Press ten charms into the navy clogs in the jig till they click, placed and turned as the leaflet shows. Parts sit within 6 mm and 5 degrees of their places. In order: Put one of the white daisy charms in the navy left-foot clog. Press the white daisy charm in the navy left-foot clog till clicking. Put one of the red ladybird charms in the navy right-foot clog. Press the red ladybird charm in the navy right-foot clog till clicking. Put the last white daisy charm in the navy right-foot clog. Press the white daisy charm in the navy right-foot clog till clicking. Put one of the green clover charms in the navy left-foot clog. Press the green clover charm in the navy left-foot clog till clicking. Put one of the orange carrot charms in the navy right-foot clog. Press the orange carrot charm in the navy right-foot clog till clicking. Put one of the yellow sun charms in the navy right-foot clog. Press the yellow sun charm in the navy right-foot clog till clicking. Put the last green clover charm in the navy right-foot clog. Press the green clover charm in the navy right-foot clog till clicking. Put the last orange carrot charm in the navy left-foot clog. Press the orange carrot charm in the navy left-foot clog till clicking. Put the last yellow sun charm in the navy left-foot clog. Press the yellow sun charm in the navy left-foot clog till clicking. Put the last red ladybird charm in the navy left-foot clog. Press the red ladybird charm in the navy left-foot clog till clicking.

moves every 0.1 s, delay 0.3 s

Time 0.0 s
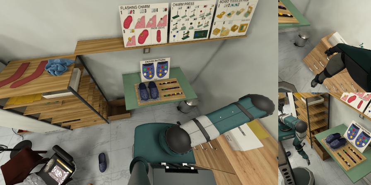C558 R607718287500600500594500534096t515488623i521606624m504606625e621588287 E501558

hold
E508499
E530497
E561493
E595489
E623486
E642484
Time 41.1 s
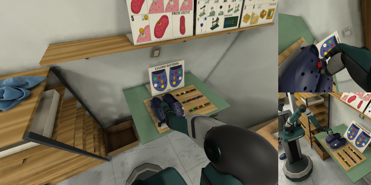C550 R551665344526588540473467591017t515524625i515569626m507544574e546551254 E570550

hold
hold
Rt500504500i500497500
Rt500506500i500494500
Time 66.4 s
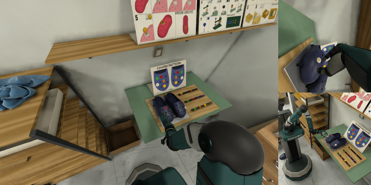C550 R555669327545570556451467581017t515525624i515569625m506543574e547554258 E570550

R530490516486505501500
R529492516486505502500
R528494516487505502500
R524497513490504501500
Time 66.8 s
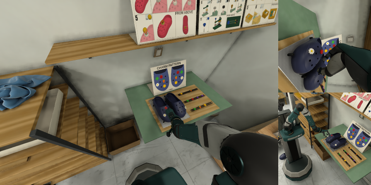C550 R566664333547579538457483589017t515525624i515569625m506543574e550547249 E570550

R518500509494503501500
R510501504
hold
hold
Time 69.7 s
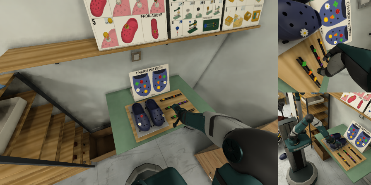C550 R578670339547586520464498593020t515522624i515571625m506543574e556550252 E570550

R500525500
R500515500
R500508500
R500504500
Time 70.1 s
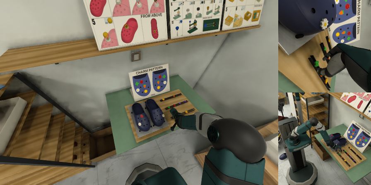C550 R579686339548585520464499593021t515522624i515572625m506543574e558561262 E570550

hold
hold
hold
hold
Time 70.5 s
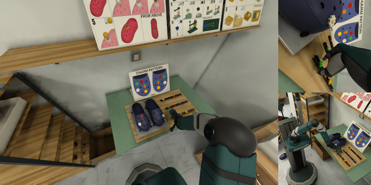C550 R579690340548585520464498593021t515522624i515572626m506543574e559564265 E570550

hold
R499500499t500506500i499495500
hold
R499500499t500506500i500494500
Rt500505500i500494500
Rt500502500i501494500
Rt500499500i501494500
Rt501503499i501496499
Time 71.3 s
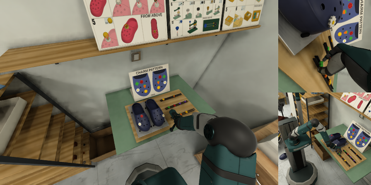C550 R579690339548585520464498593013t515527624i515567626m506543574e559564265 E570550

Ri500498499m500500498
R500500500
Rm500500497
R500497500
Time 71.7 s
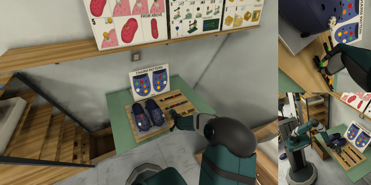C550 R579690339548585520464498593012t515527625i516563626m506543574e559564265 E570550

R500493500
R500488500
R498483500
R492477499501501502500
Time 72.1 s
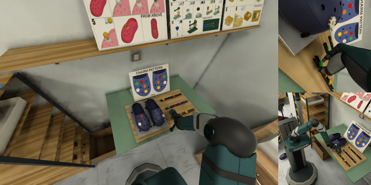C550 R579689339548585520464498593011t515528624i515564626m506544571e559564264 E570550

R483472498501501505500
R470469496502502508500
R460468496503503511500
R454471495503503513500
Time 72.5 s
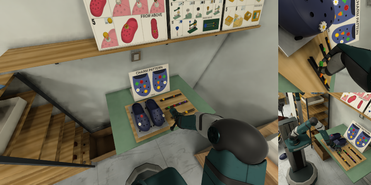C550 R577682339547586521464497593011t515528624i515564626m506543571e557559260 E570550

R452474495503503513500
R450477495503502513500
R448479495502502513500
R447482495501501514500
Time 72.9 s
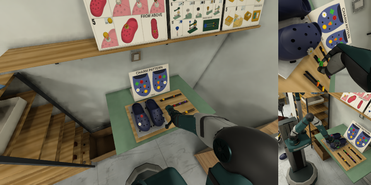C550 R562669338535591522469489594011t515528624i515564626m506543571e550549252 E570550

R449485495501501513500
R458492496501500509500
R469499497500498506500
R482502498
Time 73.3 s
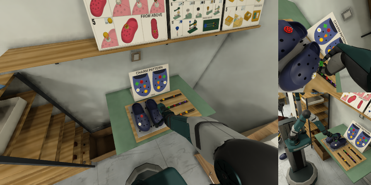C550 R540661335518595525475480595011t515528624i515564626m506543571e543543245 E570550

hold
hold
hold
R499500500 B501500500
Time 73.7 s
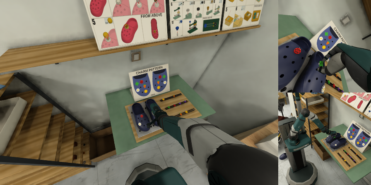C550 R527659334508596525476477594011t515528624i515564626m506543571e539543243 E570550

B509500500
B524500500
B540500500
Rt499503499i500497499 B550500500
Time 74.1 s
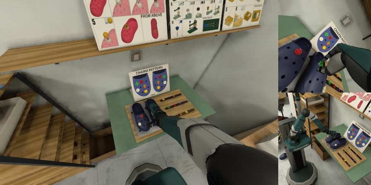C550 R526659334508596525475477594011t515528624i515564626m506543571e538543243 E570550

B552500500
B547500500
B537500500
B522500500
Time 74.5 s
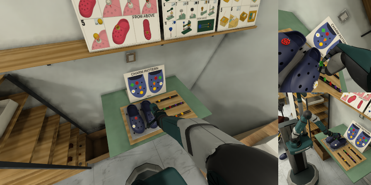C550 R526659334508596525475477594011t515528624i515564626m506543571e538543243 E570550

hold
hold
hold
hold
